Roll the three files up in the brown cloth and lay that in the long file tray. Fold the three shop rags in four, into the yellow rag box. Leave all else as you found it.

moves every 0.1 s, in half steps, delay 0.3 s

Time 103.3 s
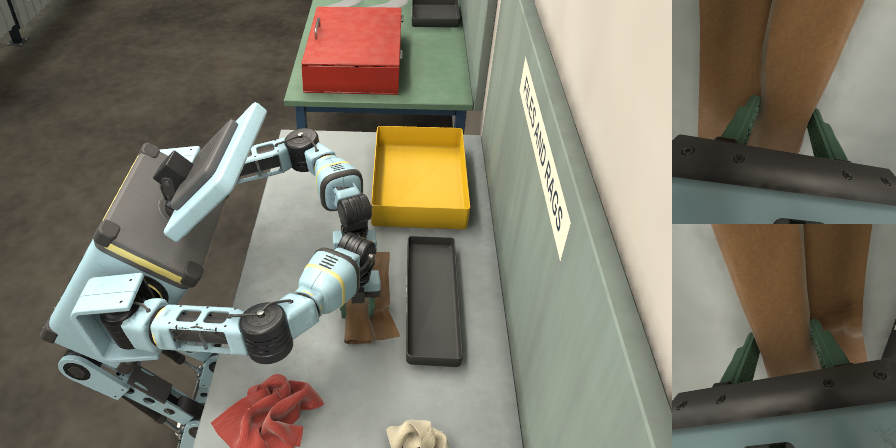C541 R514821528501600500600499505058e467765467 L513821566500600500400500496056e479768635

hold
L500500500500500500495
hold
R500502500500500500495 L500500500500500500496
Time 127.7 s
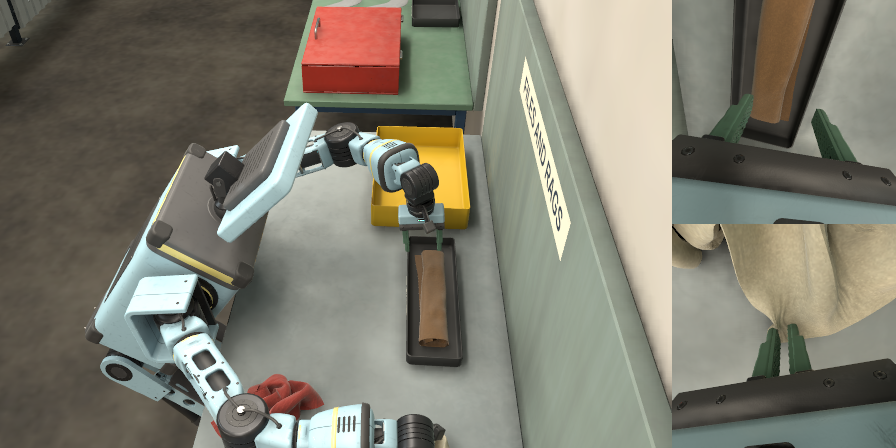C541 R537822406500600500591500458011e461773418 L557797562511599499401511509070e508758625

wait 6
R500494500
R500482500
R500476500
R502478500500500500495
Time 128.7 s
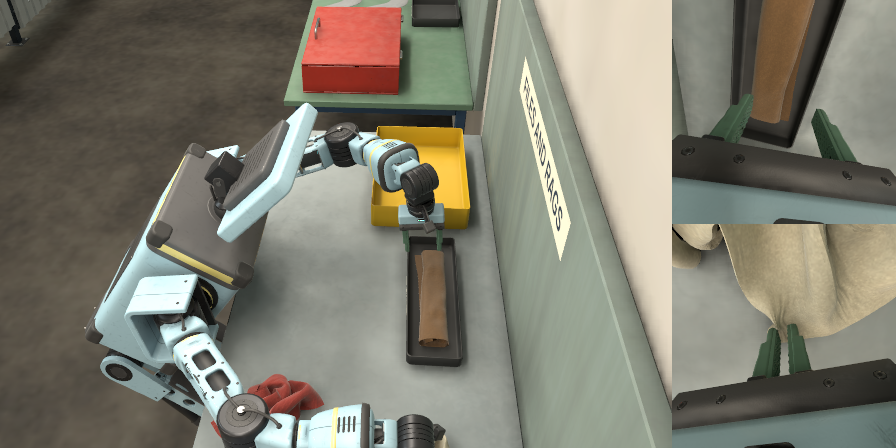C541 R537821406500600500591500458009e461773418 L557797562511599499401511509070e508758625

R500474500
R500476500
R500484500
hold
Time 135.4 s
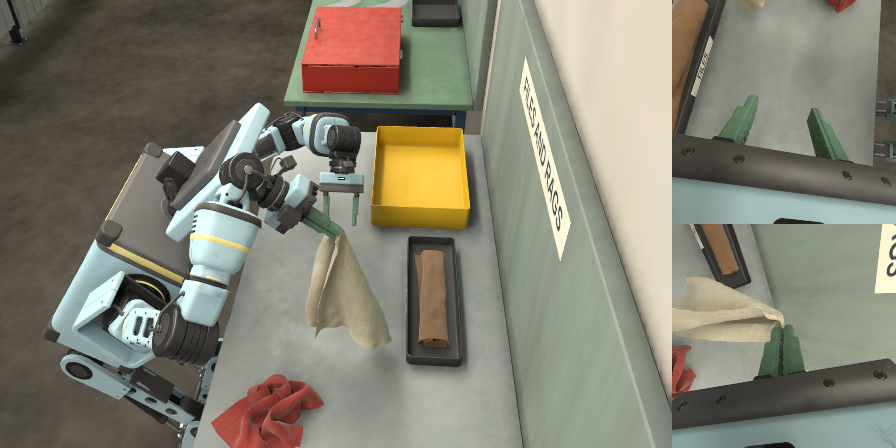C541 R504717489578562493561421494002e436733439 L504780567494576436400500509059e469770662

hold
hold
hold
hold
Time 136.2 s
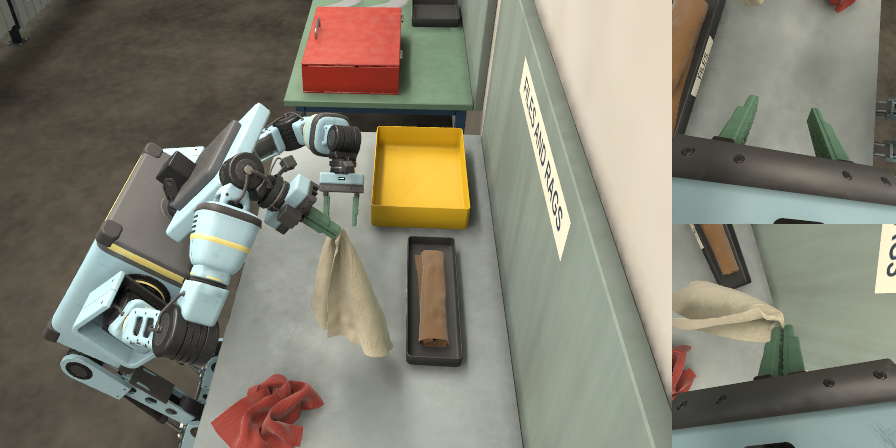C541 R504717489578562493561421494002e436733439 L504780567494576436400500509059e469770662

hold
hold
hold
hold
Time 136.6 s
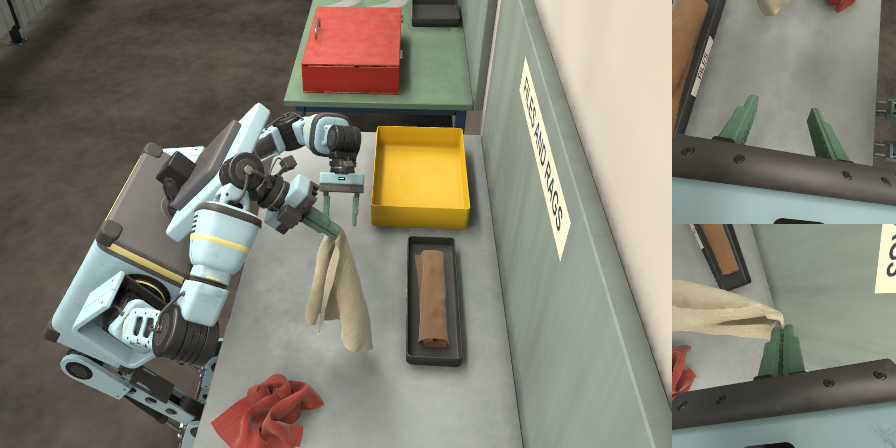C541 R504717489578562493561421494002e436733439 L504780567494576436400500509059e469770662

hold
hold
hold
hold
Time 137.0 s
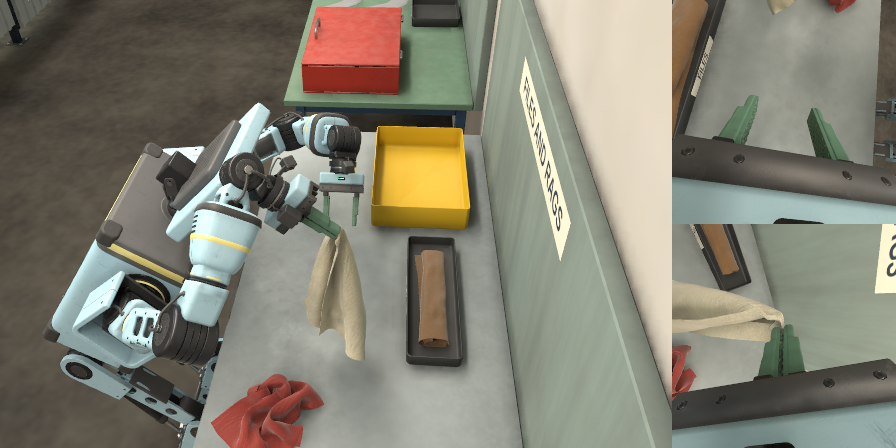C541 R504717489578562493561421494002e436733439 L504780567494576436400500509059e469770662

hold
hold
hold
hold
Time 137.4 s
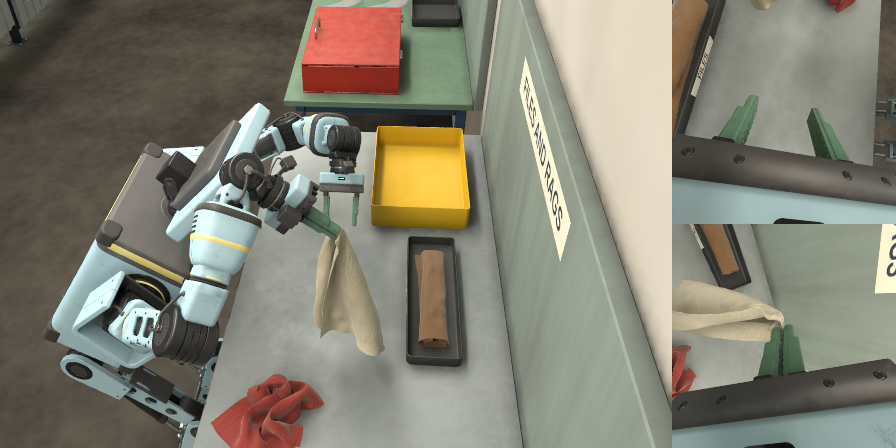C541 R504717489578562493561421494002e436733439 L504780567494576436400500509059e469770662

hold
hold
hold
hold
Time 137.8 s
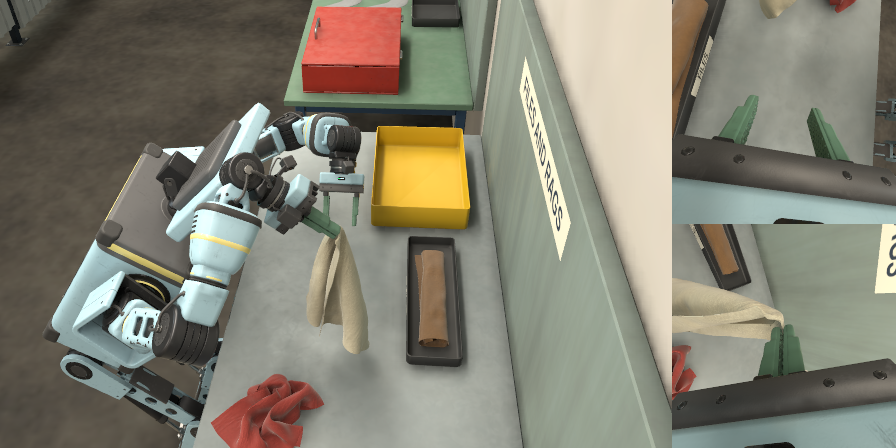C541 R504717489578562493561421494002e436733439 L504780567494576436400500509059e469770662

hold
hold
hold
hold
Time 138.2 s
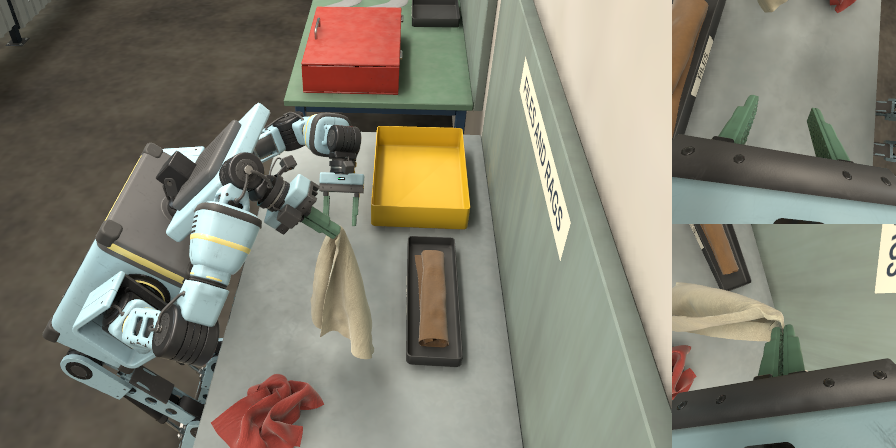C541 R504717489578562493561421494002e436733439 L504780567494576436400500509059e469770662

hold
hold
hold
hold
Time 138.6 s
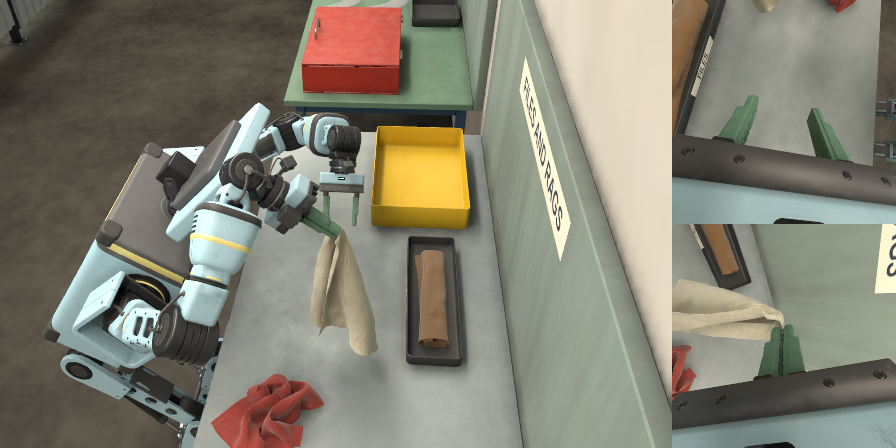C541 R504717489578562493561421494002e436733439 L504780567494576436400500509059e469770662

hold
hold
hold
hold
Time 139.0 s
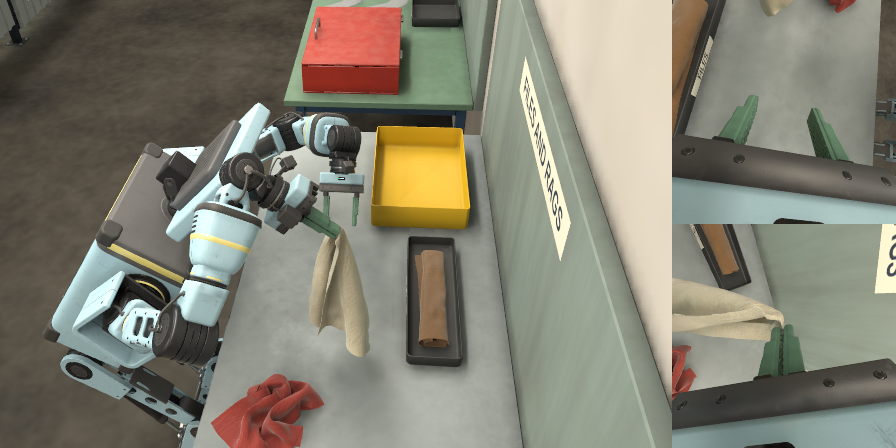C541 R504717489578562493561421494002e436733439 L504780567494576436400500509059e469770662

hold
hold
hold
hold
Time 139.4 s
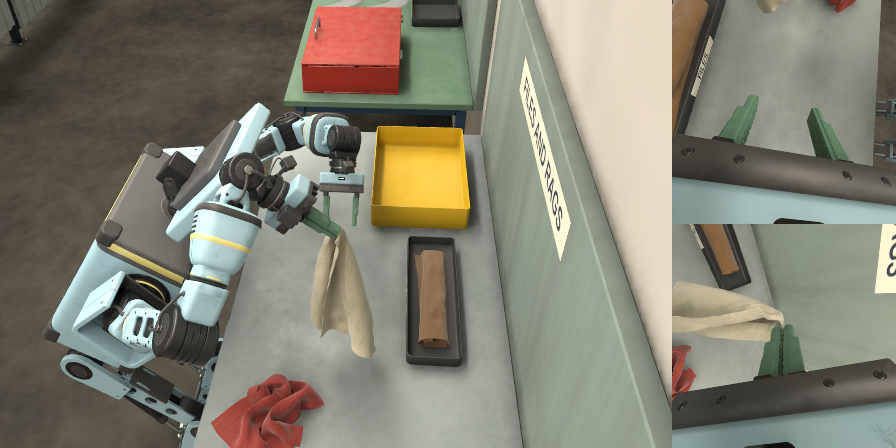C541 R504717489578562493561421494002e436733439 L504780567494576436400500509059e469770662

hold
hold
hold
hold
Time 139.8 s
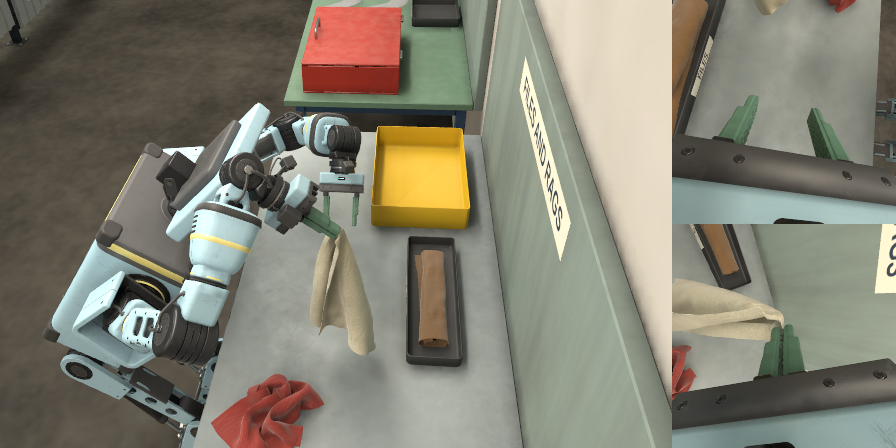C541 R504717489578562493561421494002e436733439 L504780567494576436400500509059e469770662

hold
hold
hold
hold
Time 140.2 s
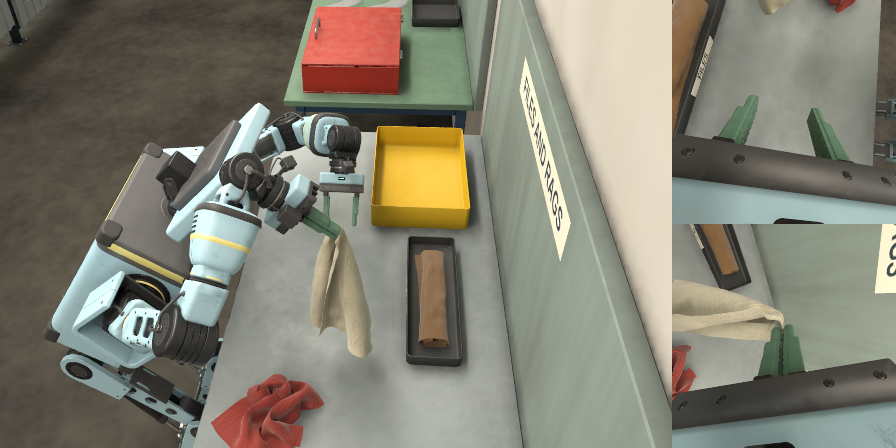C541 R504717489578562493561421494002e436733439 L504780567494576436400500509059e469770662

hold
hold
hold
hold
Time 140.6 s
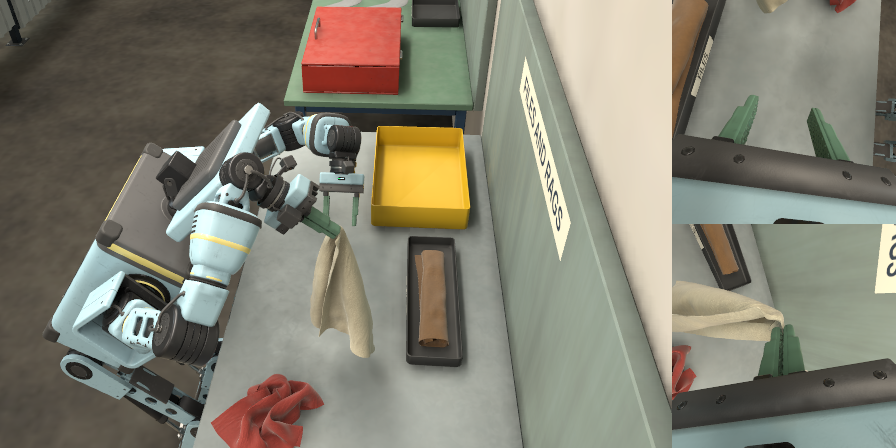C541 R504717489578562493561421494002e436733439 L504780567494576436400500509059e469770662

hold
hold
hold
hold
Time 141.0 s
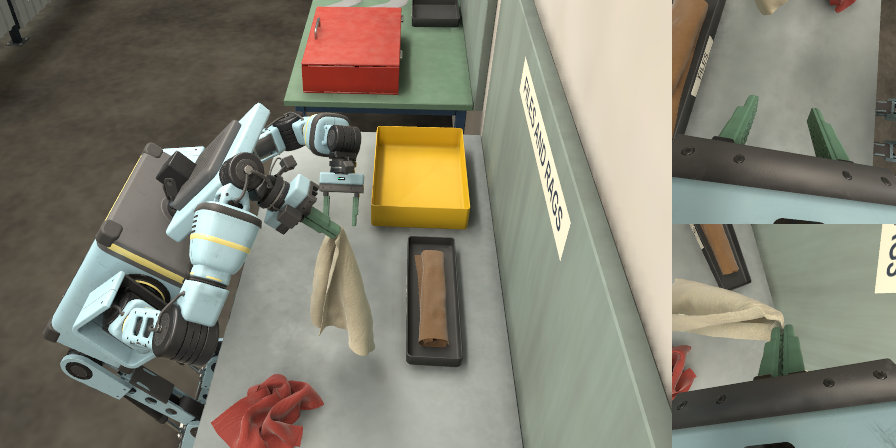C541 R504717489578562493561421494002e436733439 L504780567494576436400500509059e469770662

hold
hold
hold
hold
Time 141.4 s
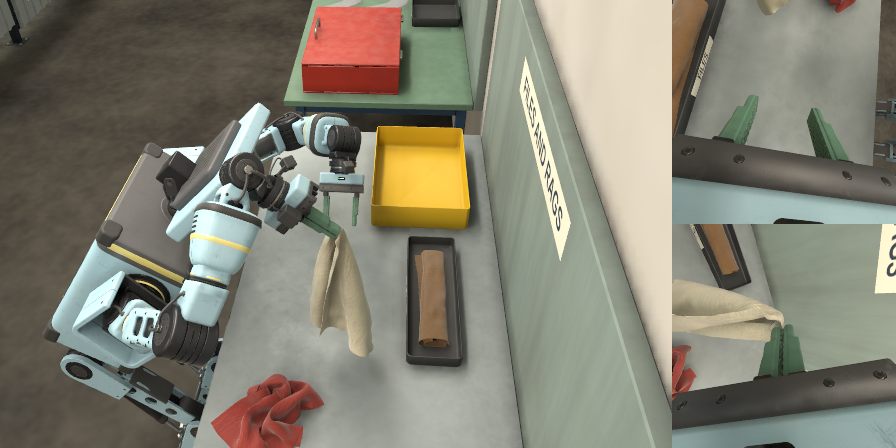C541 R504717489578562493561421494002e436733439 L504780567494576436400500509059e469770662

R500500502510512500500
R501500504521522502500
R501500506523526503500
R501500506523526503500
R501502506523526503500
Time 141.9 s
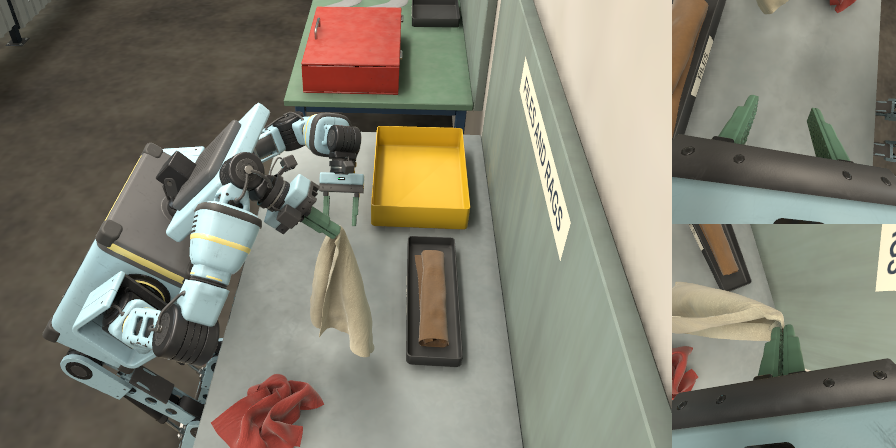C541 R504717489578562492561422486002e437732441 L504780567494576436400500509059e469770662

R501502504525526503500
R501502504525526503500
R501502504523526503500
R501500504523526503500
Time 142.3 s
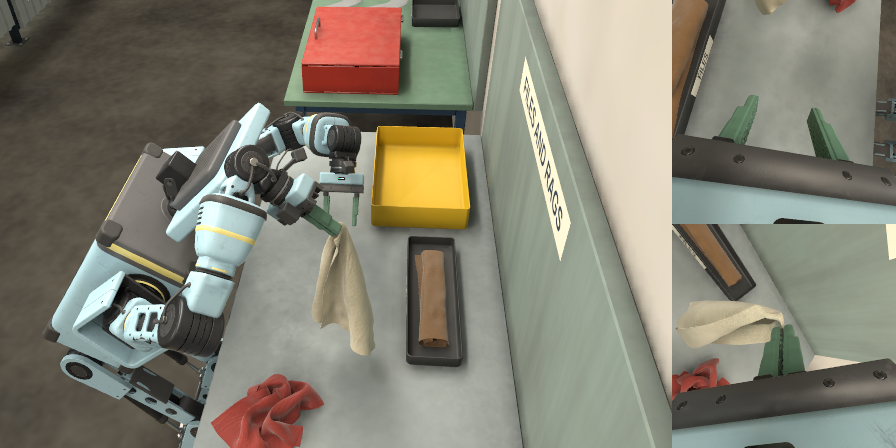C541 R505718491574566488558428460002e439731444 L504780567494576436400500509059e469770662

R501500506523526503500
R501502504523526503500e501492512
R501502504525526501500
R499500504525526501500
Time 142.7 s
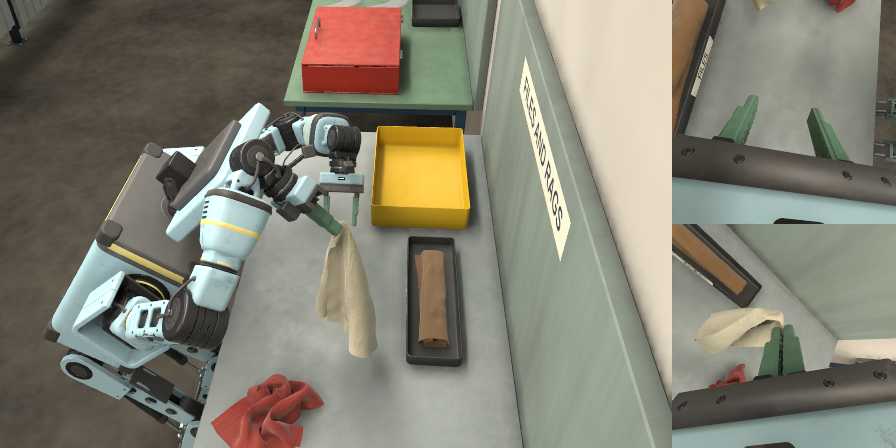C541 R505718491570570486549439437002e441729447 L504780567494576436400500509059e469770662

R501502504523526503500
R501502506523526503500
R501502506523526503500
R499502504523526503500
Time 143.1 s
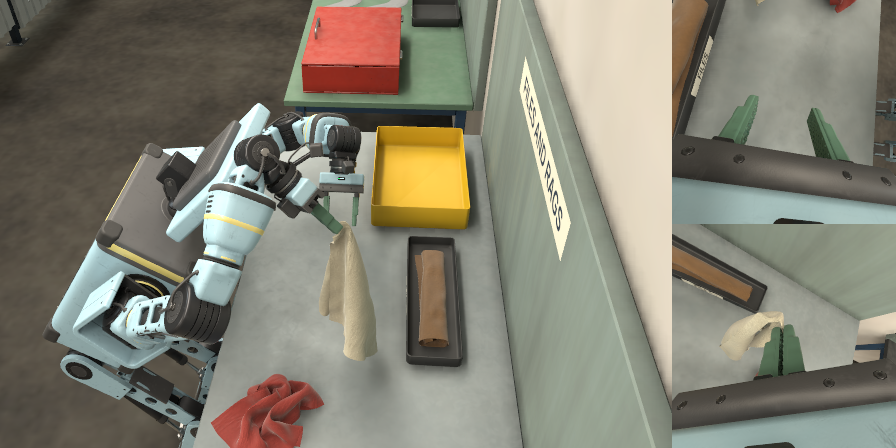C541 R505718492566574486535453419002e441728450 L504780567494576436400500509059e469770662

R498500502525526503500
R501500504525526503500
R501502504523526503500
R501504504523526503500
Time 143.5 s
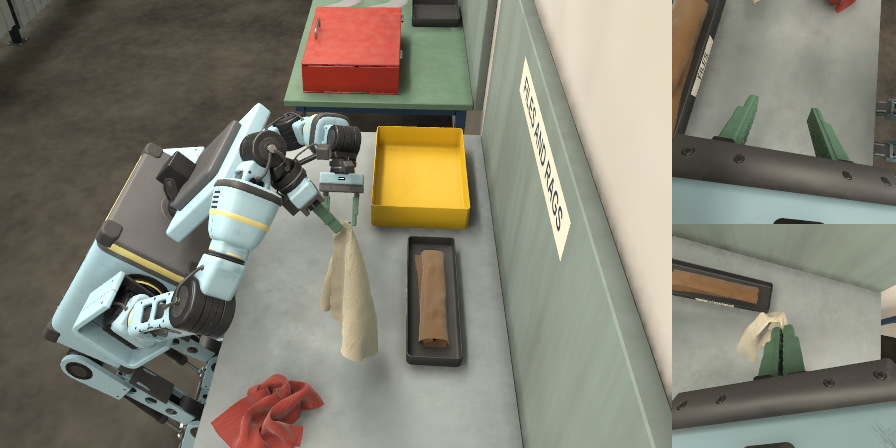C541 R505719494561578487518470406002e443728452 L504780567494576436400500509059e469770662

R501502504523526503500e498498502
R501502504523526501500
R499500504523526501500
R501502504525526503500
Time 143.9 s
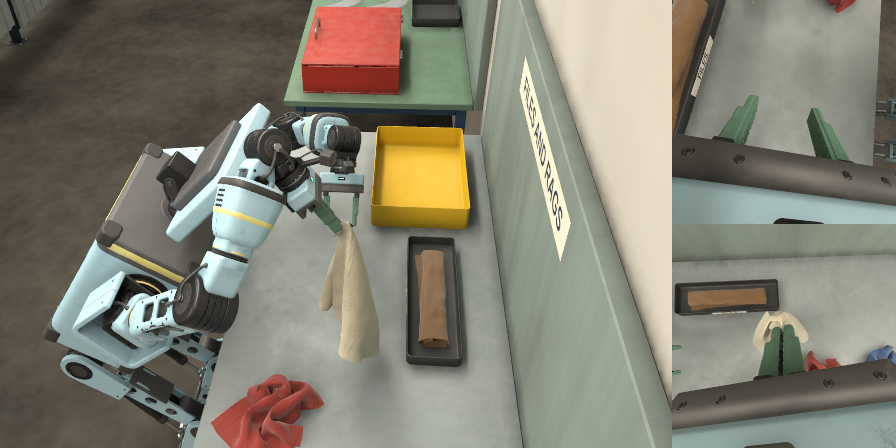C541 R505719494557582490499488401002e444728454 L504780567494576436400500509059e469770662

R501502504525526503500
R500502502523524503500
R498500502523526503500
R501500504523526503500
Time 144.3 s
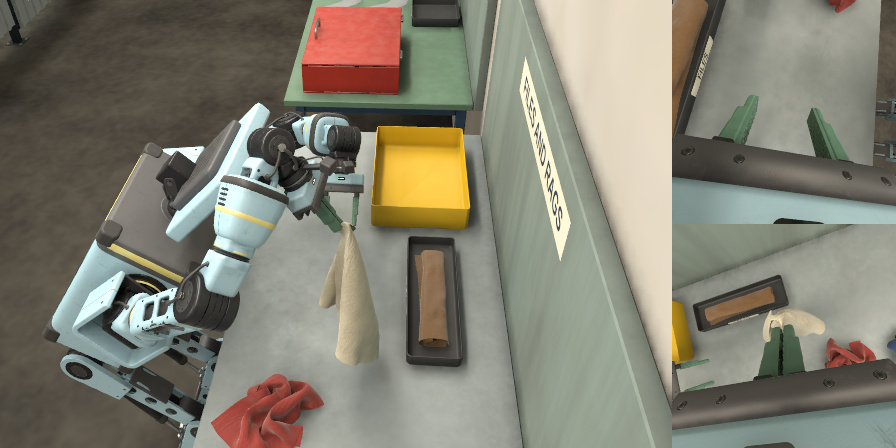C541 R505719495554584494479506403002e445728455 L504780567494576436400500509059e469770662

R501502504525526503500
R501502504525526503500
R500502502523526501500
R500502502523526501500
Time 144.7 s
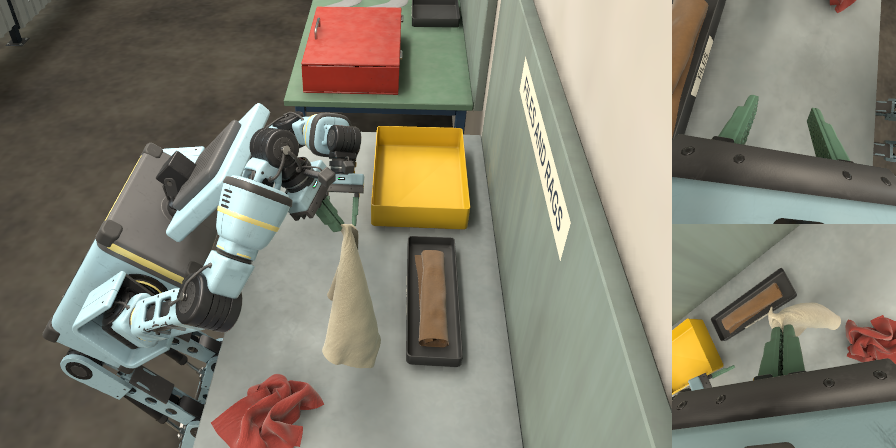C541 R505720496551586499460523411002e445729455 L504780567494576436400500509059e469770662

R500502502523524503500e497500495
R500504502513514503500
R500510500505504503500
R500518500500500502500
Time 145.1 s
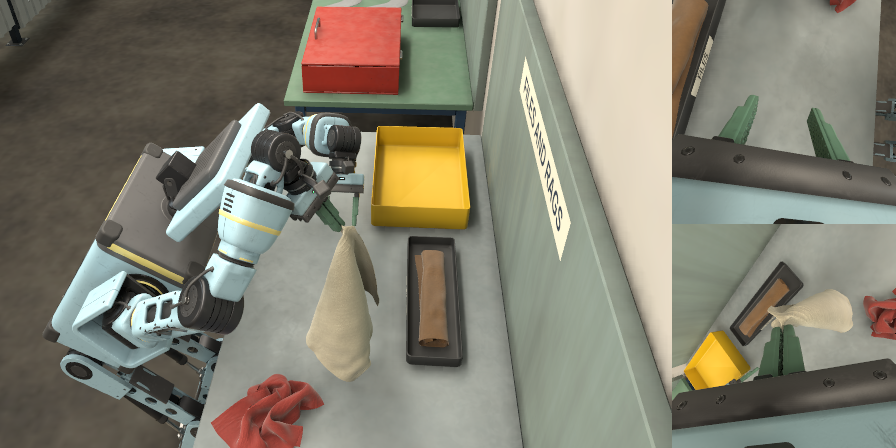C541 R506720497550587505443537427002e445730454 L504780567494576436400500509059e469770662

R500522500498500502500
R500524500499500504500
R500524500
R500516500
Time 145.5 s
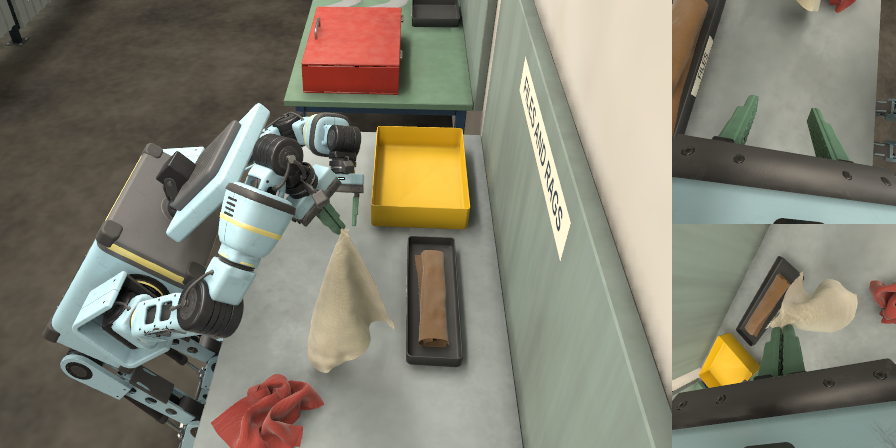C541 R506723497548587506439538430002e446731452 L504780567494576436400500509059e469770662

hold
hold
hold
R500500500
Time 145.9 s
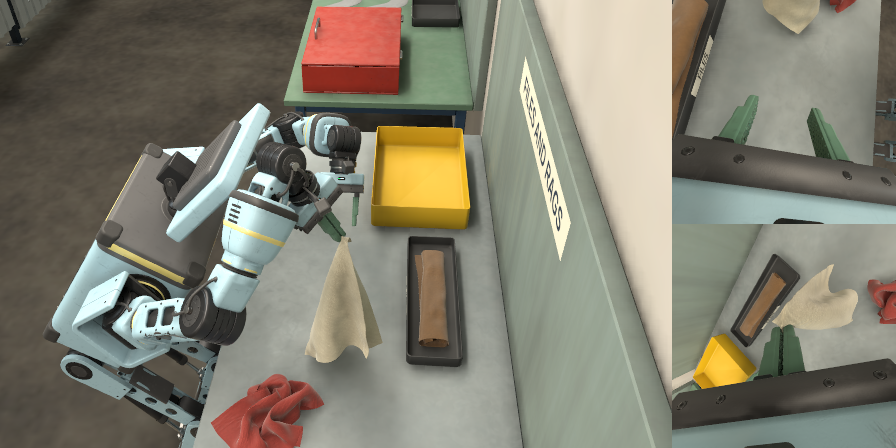C541 R506727497547588506439537430002e447733451 L504780567494576436400500509059e469770662

hold
hold
hold
hold
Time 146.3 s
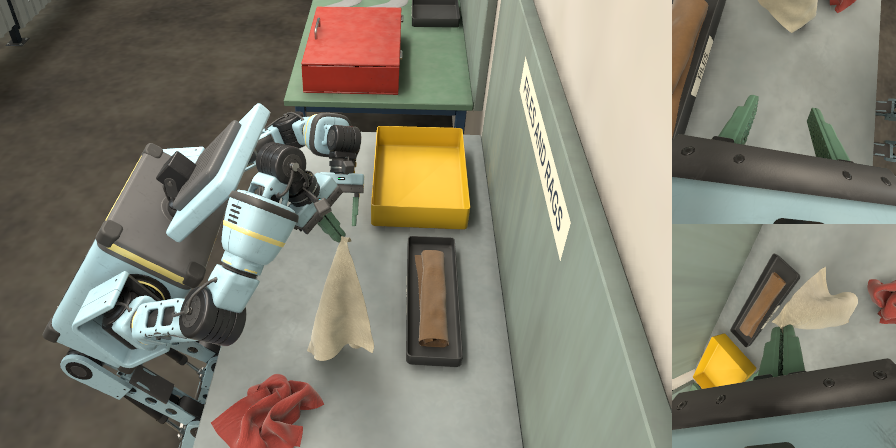C541 R506727497547588506439537430002e447733451 L504780567494576436400500509059e469770662

hold
hold
hold
hold
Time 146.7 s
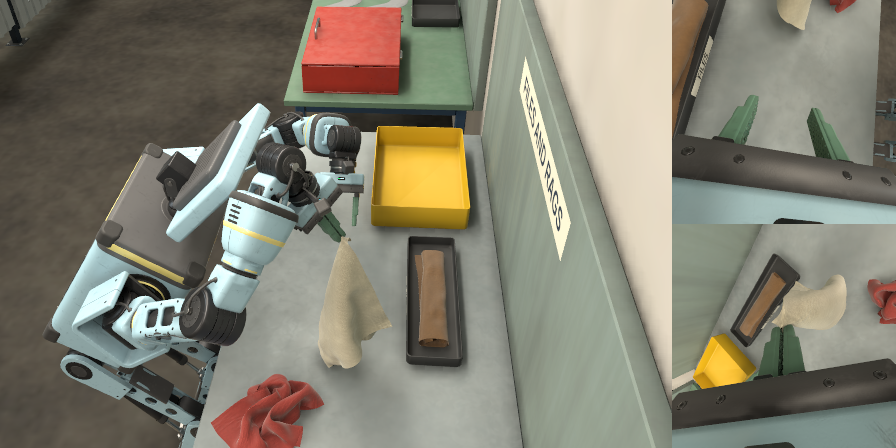C541 R506727497547588506439537430002e447733451 L504780567494576436400500509059e469770662

hold
hold
hold
hold
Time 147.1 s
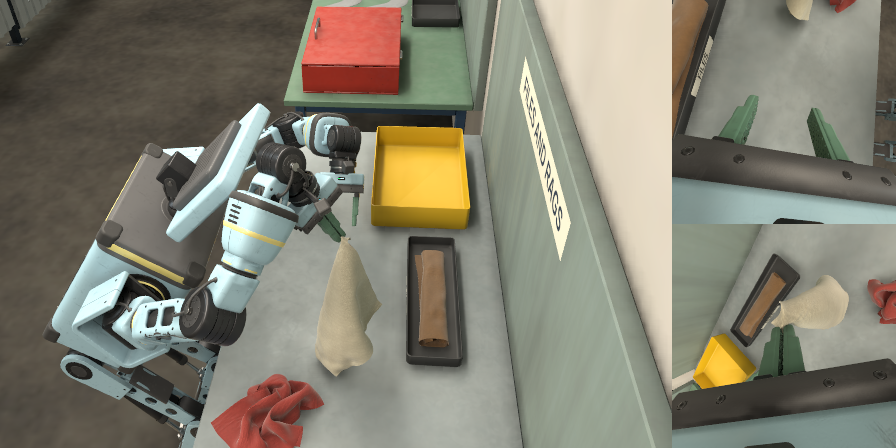C541 R506727497547588506439537430002e447733451 L504780567494576436400500509059e469770662

hold
hold
hold
hold
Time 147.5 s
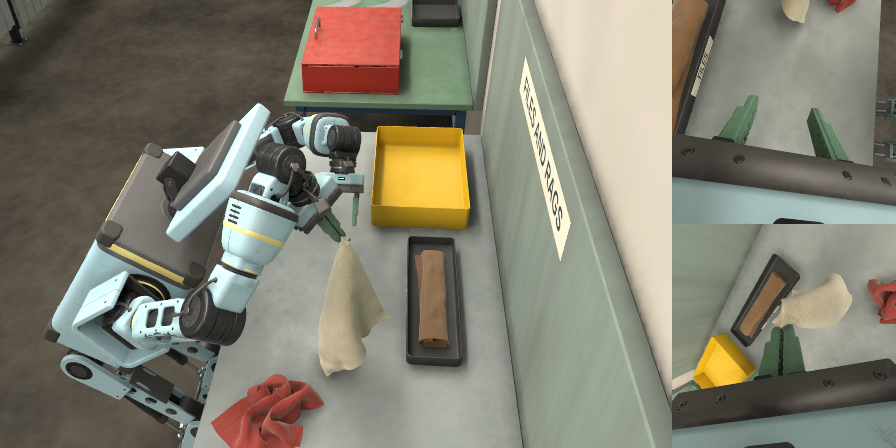C541 R506727497547588506439537430002e447733451 L504780567494576436400500509059e469770662

hold
hold
hold
hold
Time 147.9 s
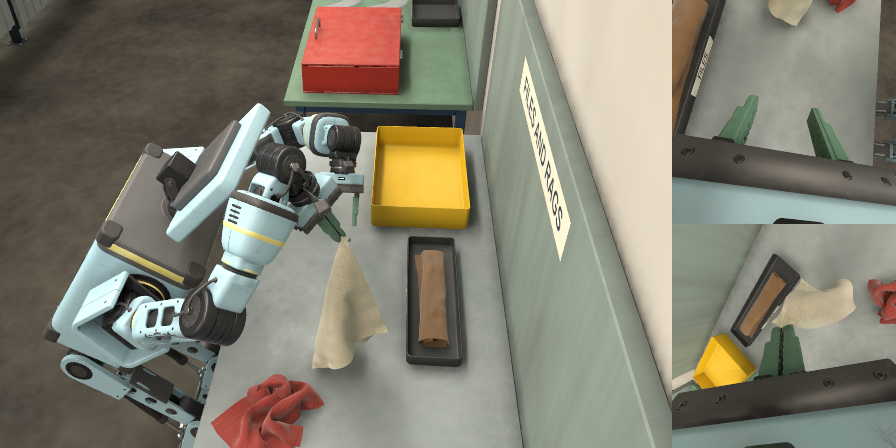C541 R506727497547588506439537430002e447733451 L504780567494576436400500509059e469770662

hold
hold
hold
hold
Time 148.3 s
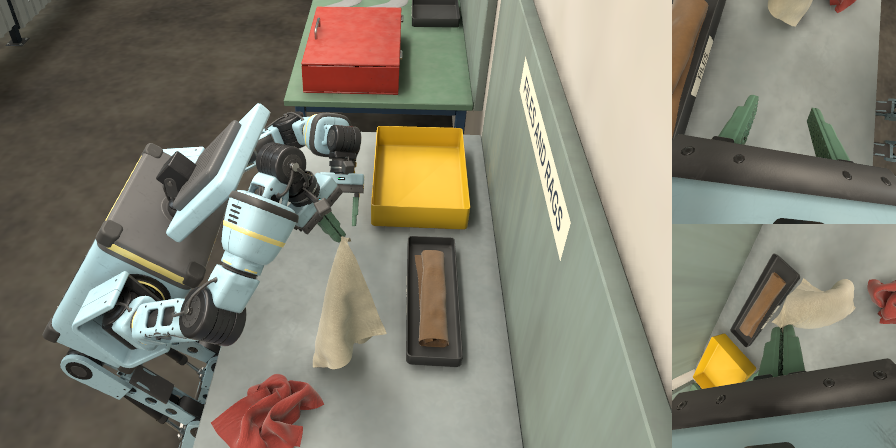C541 R506727497547588506439537430002e447733451 L504780567494576436400500509059e469770662

hold
hold
hold
hold
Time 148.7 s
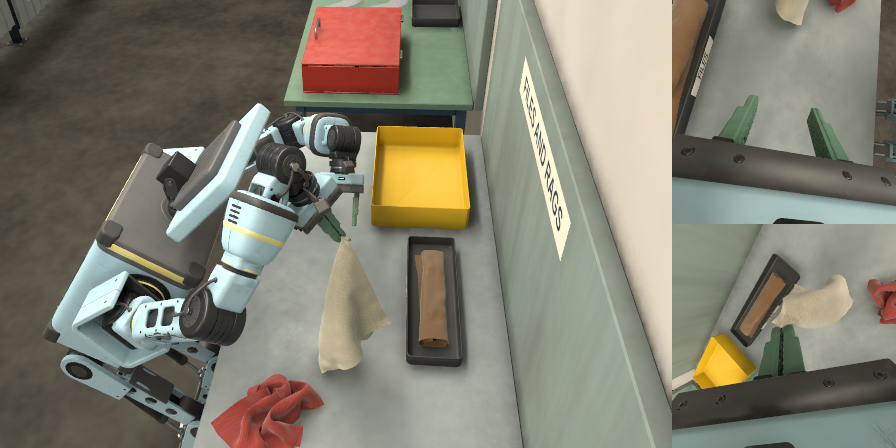C541 R506727497547588506439537430002e447733451 L504780567494576436400500509059e469770662

hold
hold
hold
hold
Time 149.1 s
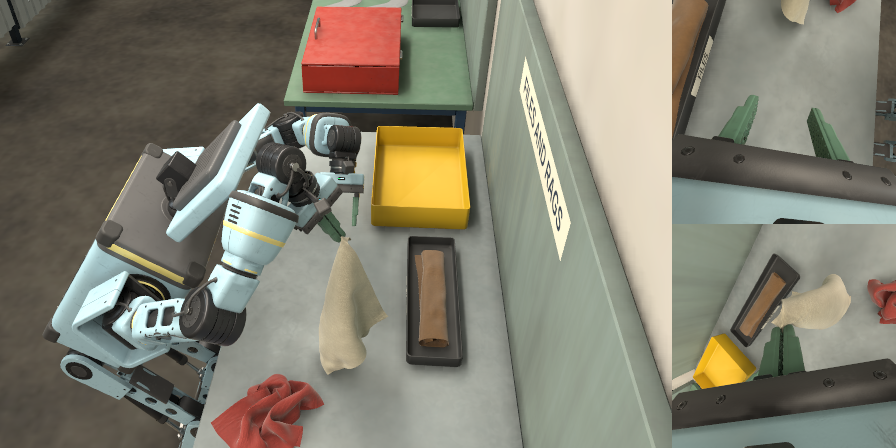C541 R506727497547588506439537430002e447733451 L504780567494576436400500509059e469770662

hold
hold
hold
hold
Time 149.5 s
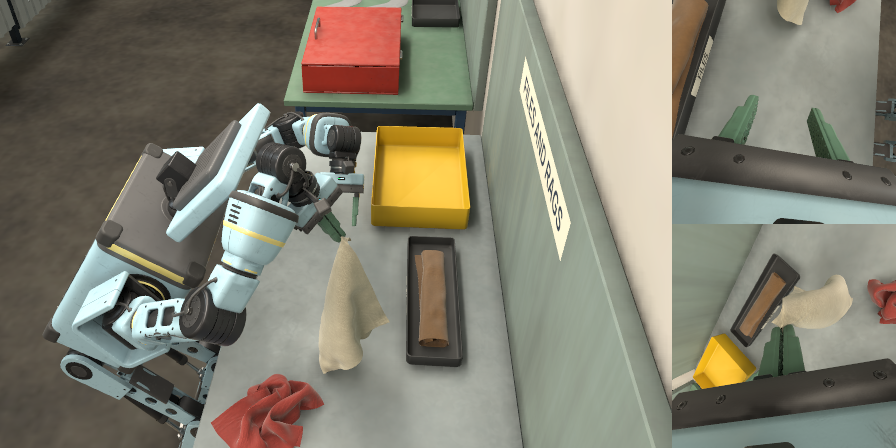C541 R506727497547588506439537430002e447733451 L504780567494576436400500509059e469770662

hold
hold
hold
hold
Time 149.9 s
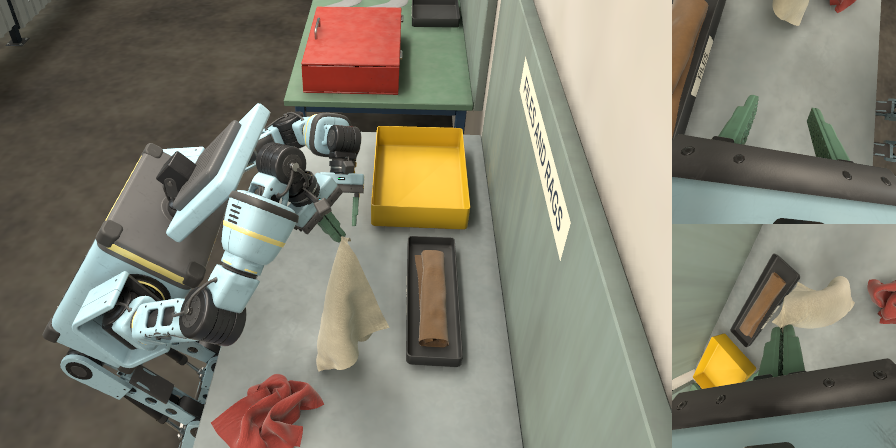C541 R506727497547588506439537430002e447733451 L504780567494576436400500509059e469770662

hold
hold
hold
hold
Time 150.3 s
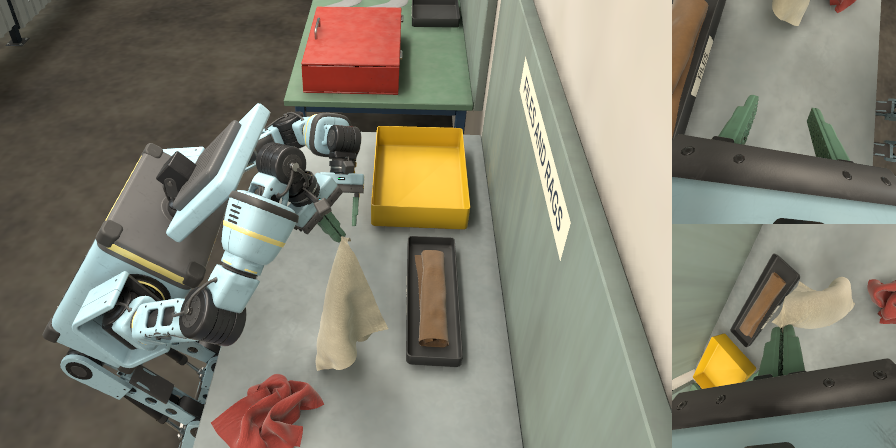C541 R506727497547588506439537430002e447733451 L504780567494576436400500509059e469770662

hold
hold
hold
hold
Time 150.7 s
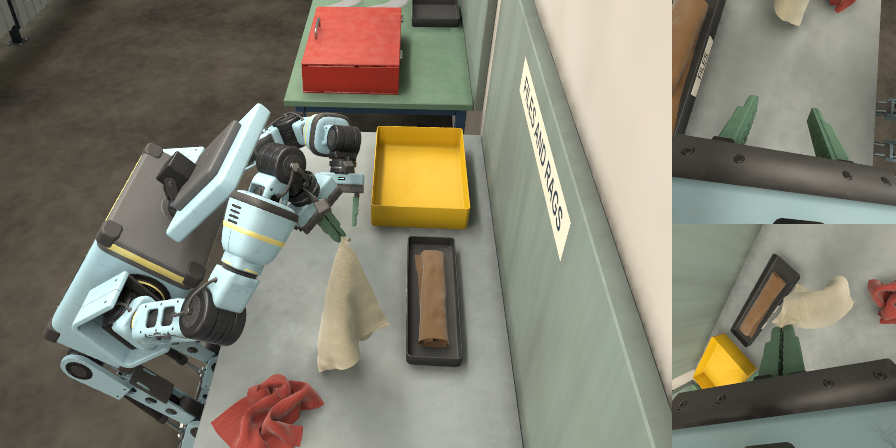C541 R506727497547588506439537430002e447733451 L504780567494576436400500509059e469770662

hold
hold
hold
hold
